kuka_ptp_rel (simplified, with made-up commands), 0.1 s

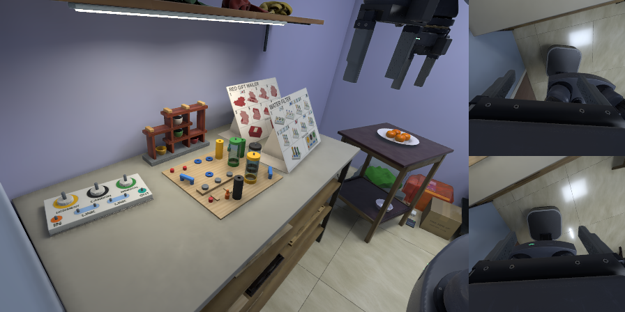R joints -40 26 -10 62 -13 102 29, 441 -64 485, 0 0 -100, 0 -100 0, 110. L joints -11 2 7 70 -21 113 10, 359 265 539, 0 0 -100, 0 -100 0, 110. Torso joints 573. Base. Camera 122 686 603, 72 -48 -50, -51 -86 8

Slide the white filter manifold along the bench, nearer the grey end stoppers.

R: PTP_REL {A1 0.02, A2 0.10, A3 0.00, A4 -0.10, A5 0.01, A6 0.02, A7 -0.01}
L: PTP_REL {A1 0.06, A2 0.06, A3 -0.02, A4 -0.04, A5 0.01, A6 -0.03, A7 -0.07}
SET_base({forward 1.1, left 2.1, turn_left -0.45})
